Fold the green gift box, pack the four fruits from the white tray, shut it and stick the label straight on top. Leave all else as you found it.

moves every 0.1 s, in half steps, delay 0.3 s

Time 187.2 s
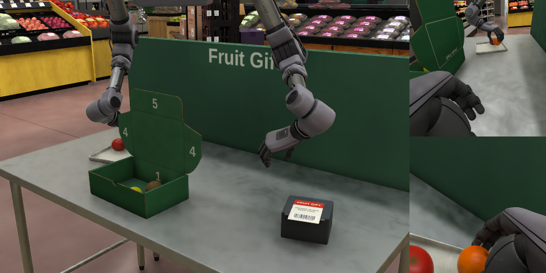C518 R430635683524595520574469560045t515517624i523575625m505578625r487570622l467571609e421537706 L554623583506588548598504480035t515478624i523427626m505428625r487428622l466427609e567551625

R421478387500520496500
R421484387502522495500
R427486385502522495500
R436486381500524496500
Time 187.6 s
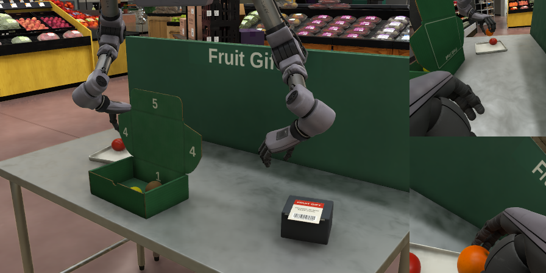C518 R419623667527595517579468553044t515517624i523575625m505578625r487570622l467571609e399537703 L554623582506588547598504480035t515478624i523427626m505428625r487428622l466427609e567551625

R467490382501524497500
R500496385501524497500
R545502393500524496500
R574506396500524496500t500510499
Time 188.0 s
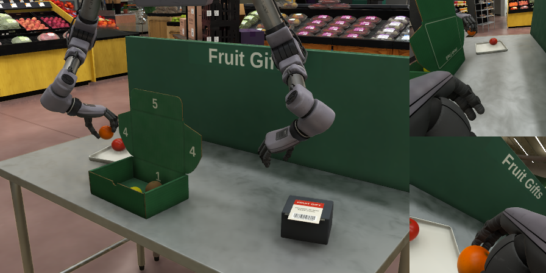C518 R405619642532594514586465538044t515517624i523575625m505578625r487570622l467571609e381541687 L554623582506588547598504480035t515478624i523427626m505428625r487428622l466427609e567551625

R593508399500522496500
R598508406501522497500
R598510408501522497500
R591520415501520497500
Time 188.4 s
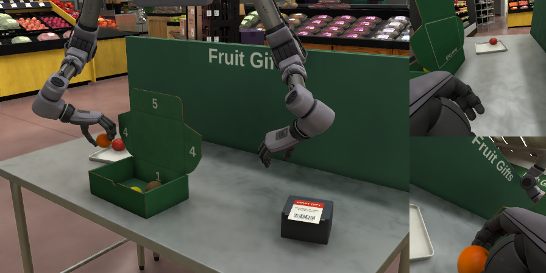C518 R416620618537592509590461522045t515517624i523575625m505578625r487570622l467571609e394552674 L554623582507588547598503480035t515478624i523427625m505428625r487428622l466427609e567551625

R564546439499514498500
R538572465498508501500
R513586488498504501500
R501586497
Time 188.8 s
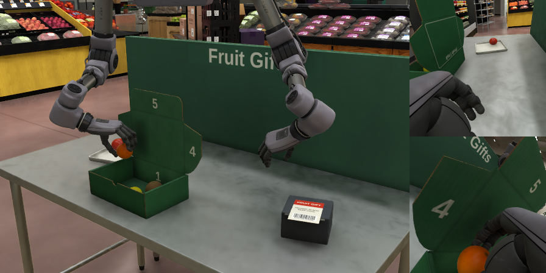C518 R436624599541591504591459508045t514517624i523575625m505578625r487570622l467571609e413559661 L554622582507588547598503480035t515478624i523427625m505428625r487428622l466427609e567551625

R498566501
R500542500t501508499i500496500m500497500
R499522503t500503500i500498500m500499500
Rt500499500i500501500m500501500
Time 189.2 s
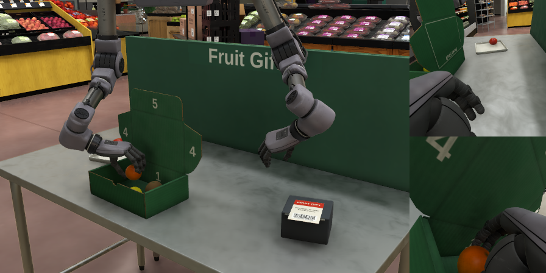C518 R439642596541591503591459506045t514517624i523575625m505578625r487570622l467571609e414561651 L554623582507588547598503480035t515478624i523427625m505428625r487428622l466427609e567551625

Rr500501500l500501500
Rt500499500i500501500m500501500r500502500l500502500
Ri500501500m500501500r500502500
Rt500497500i500503500m500503500r500504500l499503500
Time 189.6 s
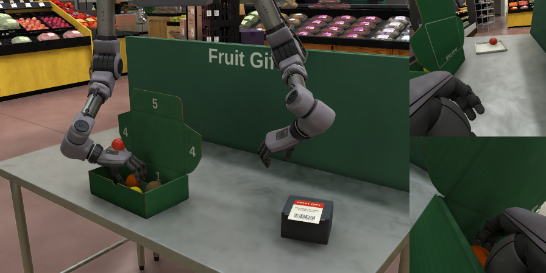C518 R439646596541591502591459506048t514515624i523576625m505579625r487570622l467571609e414561649 L554623583506588547598503480035t515478624i523427625m505428625r487428622l466427609e567551625

Rt501494500i501506500m500505500r499507500l498507500
Rt501496500r499510500l498510500
Rm500502500r499508500l498508500
Rm500499500
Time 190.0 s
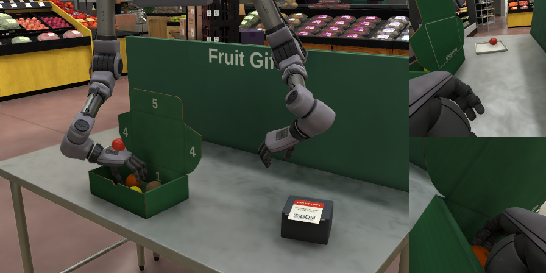C518 R439646597541591502591459506052t514513624i523579625m505581625r487574622l466574609e414561649 L554623582506588547598503480035t515478624i523427626m505428625r487428622l466427609e567551625

Rm500499500
hold
hold
R500466500
R500428500
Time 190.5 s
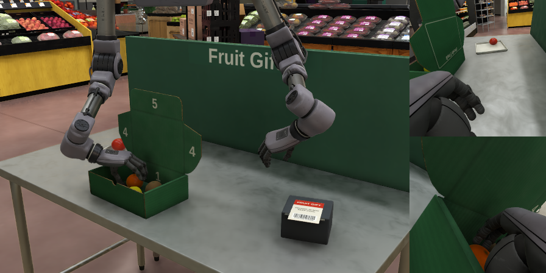C518 R439646596541591502591459506058t515510624i524583625m505584625r486583622l464584609e414561649 L554623582506588547598503480035t515478624i523427626m505428625r487428622l466427609e567551625

R495408504
R487406510502496499500t500499500i500502500m500502500r500502500l500502500
R461430527500490500500t500498500i500503500r500503500
R431454548500484500500i500502500r500502500
